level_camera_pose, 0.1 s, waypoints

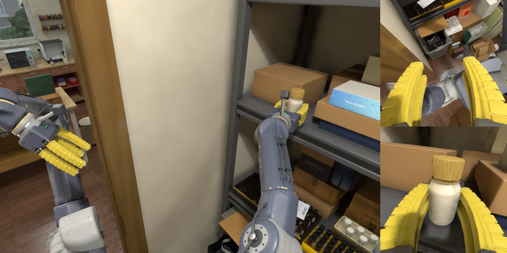R 390 403 814, 61 0 79, 79 0 -61, 48. L -309 427 537, 67 74 8, 22 -9 -97, 69. Camera 2038, -1 51 86, 100 1 0
R597601453561500579579500439048 L423607384567574508522491403069

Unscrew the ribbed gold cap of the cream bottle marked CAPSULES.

R597598453561501579579500439038 L423607384566574509524491403069
